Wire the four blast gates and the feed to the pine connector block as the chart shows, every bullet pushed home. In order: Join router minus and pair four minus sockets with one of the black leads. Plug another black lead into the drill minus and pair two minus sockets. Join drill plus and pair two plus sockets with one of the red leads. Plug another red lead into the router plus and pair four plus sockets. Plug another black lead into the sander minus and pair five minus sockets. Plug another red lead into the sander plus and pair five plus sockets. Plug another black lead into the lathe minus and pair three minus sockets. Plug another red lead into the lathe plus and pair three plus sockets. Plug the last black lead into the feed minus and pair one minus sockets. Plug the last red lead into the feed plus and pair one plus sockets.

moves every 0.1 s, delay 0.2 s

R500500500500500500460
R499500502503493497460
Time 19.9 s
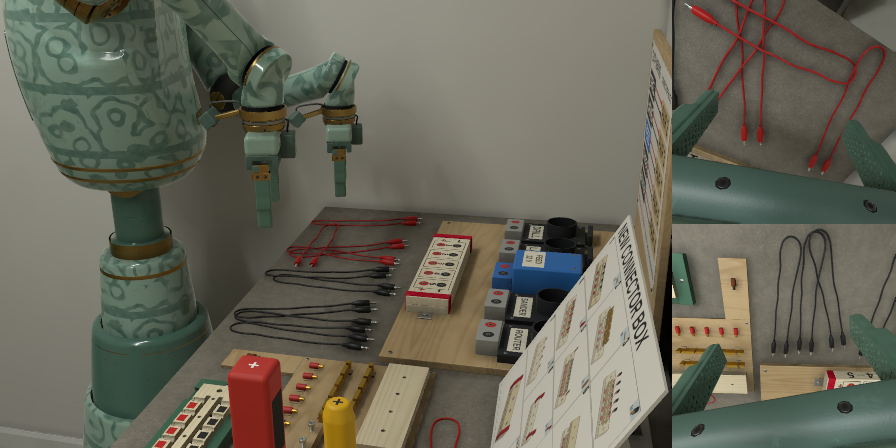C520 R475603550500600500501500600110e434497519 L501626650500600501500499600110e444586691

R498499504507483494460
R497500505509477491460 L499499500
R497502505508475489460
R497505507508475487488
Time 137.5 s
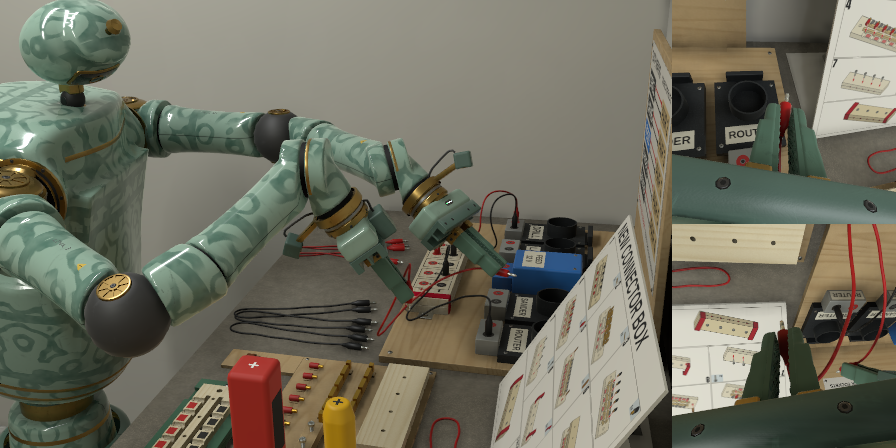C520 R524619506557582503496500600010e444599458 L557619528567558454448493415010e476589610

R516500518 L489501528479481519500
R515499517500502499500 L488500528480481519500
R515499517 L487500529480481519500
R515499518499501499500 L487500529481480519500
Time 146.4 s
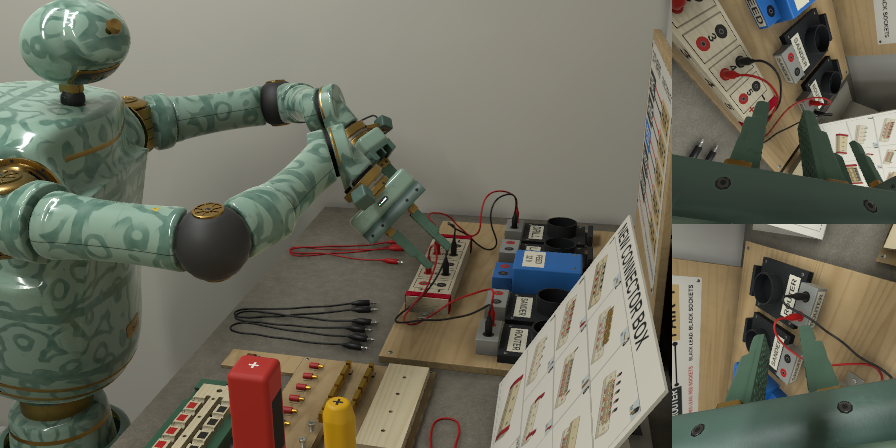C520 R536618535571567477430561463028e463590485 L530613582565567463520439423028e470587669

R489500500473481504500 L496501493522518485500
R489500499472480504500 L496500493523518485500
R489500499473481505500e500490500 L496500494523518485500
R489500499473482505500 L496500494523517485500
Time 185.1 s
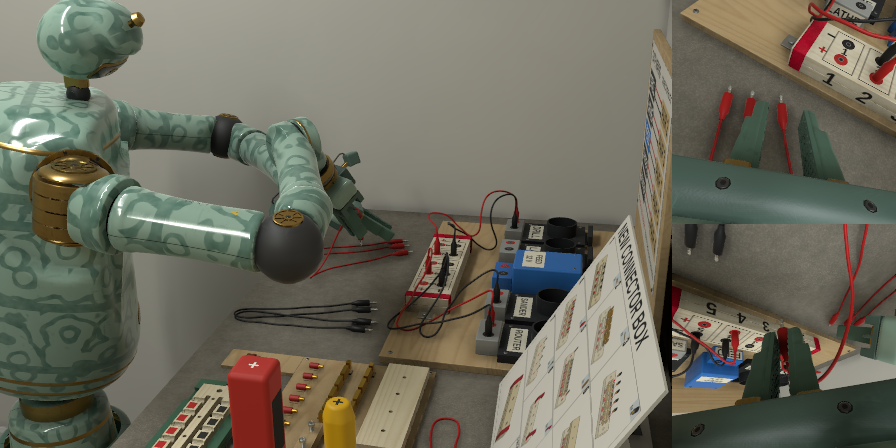C520 R509627588546582534440500580009e484598499 L525644630581557510512500401020e440608684

L511513501500489500500
L507512501500493500500
L503511501
L501509501
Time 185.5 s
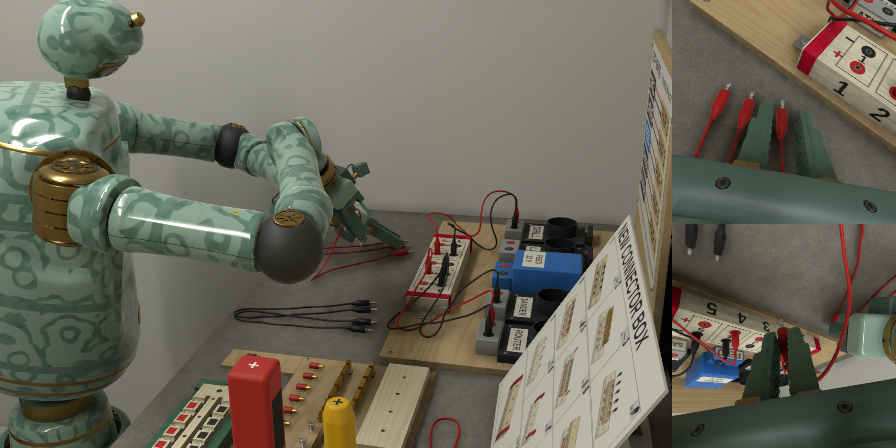C520 R509627588546582534440500580009e484598499 L530650630579558521526500403020e444612676

L500506500
hold
hold
hold
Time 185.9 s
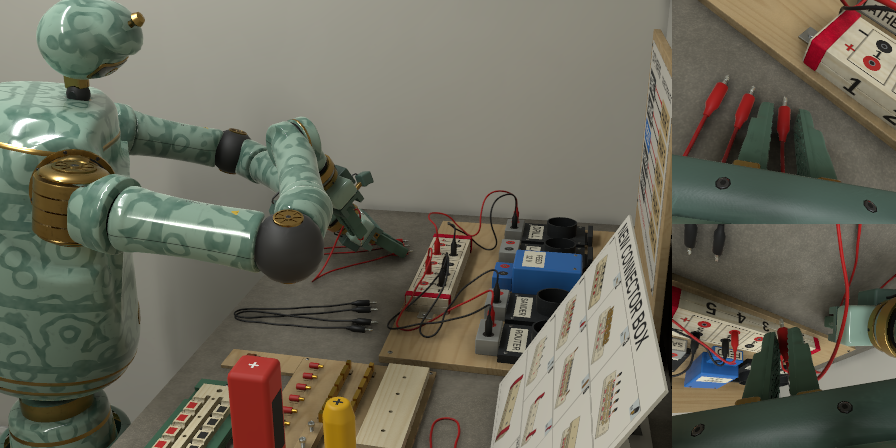C520 R509627588546582534440500580009e484598499 L531653631579557522527500404020e444613676

hold
hold
hold
hold
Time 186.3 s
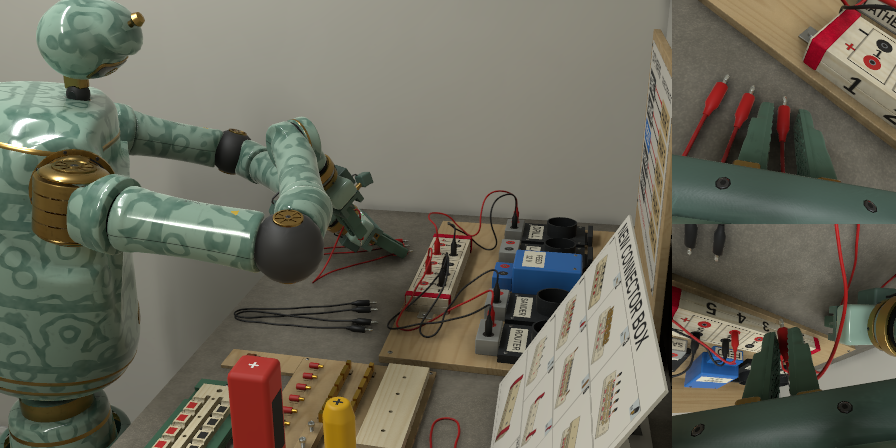C520 R509627588546582534440500580009e484598499 L531653631579557522527500404020e444613676

L499500500500496500500
L498499501500493500480
hold
hold
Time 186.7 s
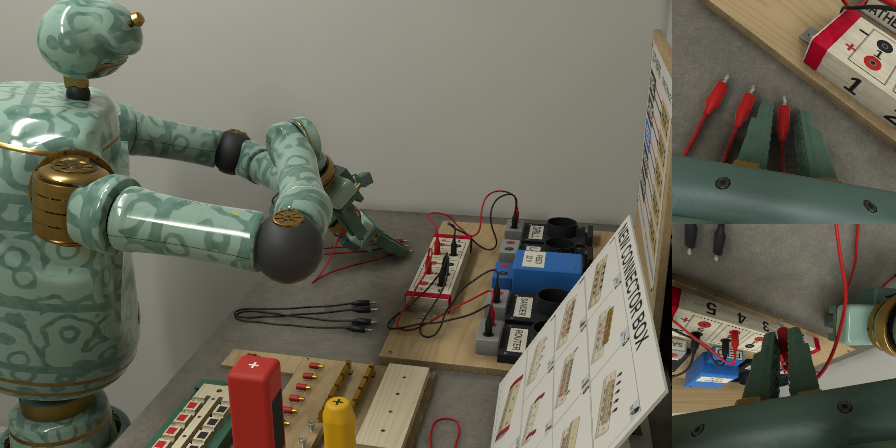C520 R509627588546582534440500580009e484598499 L530653631578557525530500405020e445614674

hold
R501499499 L500497500
R510495495500503500500 L500485500
R520491491500505500500 L500470499498499500500
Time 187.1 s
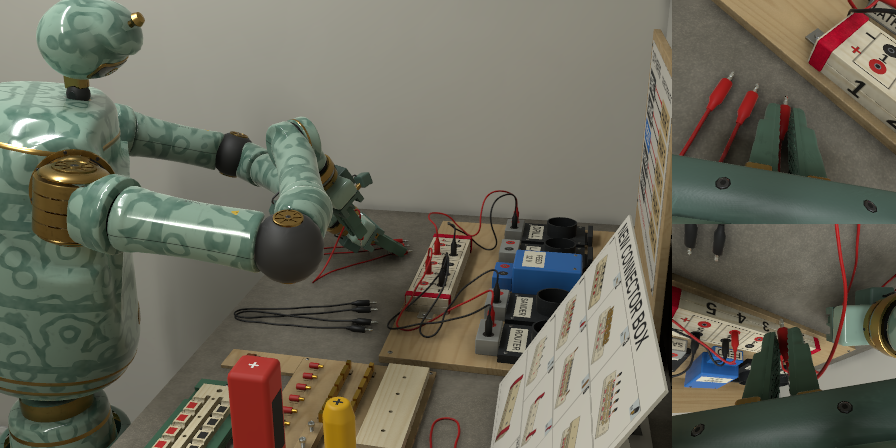C520 R509627588546582534440500580009e484598499 L530653631577557527533500405009e445614674

R526490489500506500500 L500460496488495500500e504483504
R527491489500506500500 L501458491477491499500e504484503
R527492489500507500500 L502461484471488499500
R527493489499507500500 L503467479471487500500
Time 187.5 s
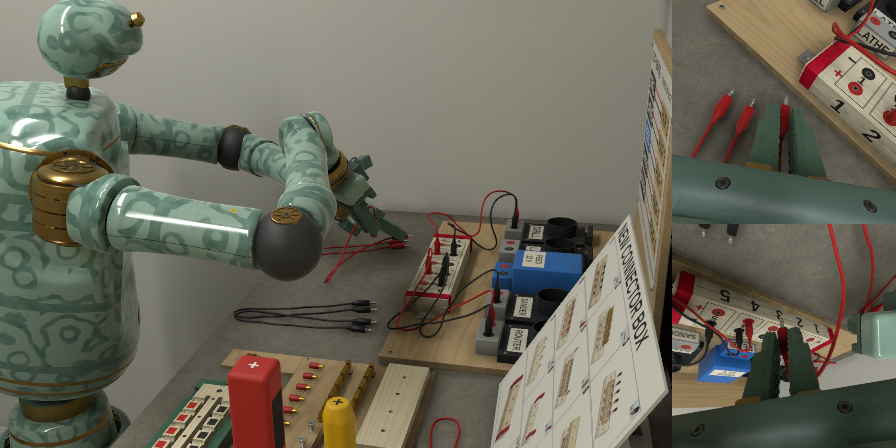C520 R518624584548582531446500584009e484596498 L530640630576560523537489408009e446608675

R527494488499506500500 L503474475471487502500
R527494488500506500500 L504478471471486502500
R527495488500506500500 L504481469472485503500
R527495489500506499500 L504484467472485504500
